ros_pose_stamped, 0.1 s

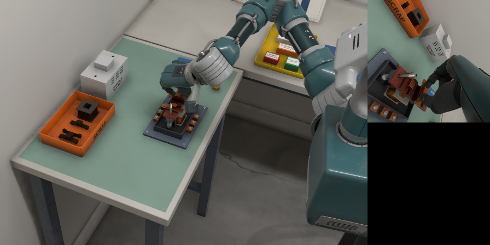R 466 -219 110, -6 -43 -90, 99 -16 1, 3, tips 15 34 124, 16 60 125, 6 45 63, -10 43 56, -22 42 51. Base. Camera 294 740 977, 11 -70 -71, -97 -22 7
pose: {position: {x: 0.4659, y: -0.2189, z: 0.1101}, orientation: {x: 0.742, y: 0.632, z: -0.167, w: 0.148}}
gripper: {position: 0.0035}
thumb: {thumb_x: 0.0149, thumb_y: 0.0342, thumb_z: 0.1239}
index: {index_x: 0.0160, index_y: 0.0602, index_z: 0.1253}
middle: {middle_x: 0.0063, middle_y: 0.0450, middle_z: 0.0628}
ring: {ring_x: -0.0101, ring_y: 0.0431, ring_z: 0.0562}
little: {little_x: -0.0219, little_y: 0.0418, little_z: 0.0513}
base: {forward: 0.0000, left: 0.0000, turn_left: 0.000}

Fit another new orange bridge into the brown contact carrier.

pose: {position: {x: 0.4650, y: -0.2187, z: 0.1054}, orientation: {x: 0.748, y: 0.625, z: -0.168, w: 0.146}}
gripper: {position: 0.0000}
thumb: {thumb_x: 0.0159, thumb_y: 0.0412, thumb_z: 0.1219}
index: {index_x: 0.0170, index_y: 0.0532, index_z: 0.1223}
middle: {middle_x: 0.0062, middle_y: 0.0452, middle_z: 0.0633}
ring: {ring_x: -0.0102, ring_y: 0.0433, ring_z: 0.0558}
little: {little_x: -0.0216, little_y: 0.0419, little_z: 0.0513}
base: {forward: 0.0000, left: -0.0001, turn_left: 0.000}
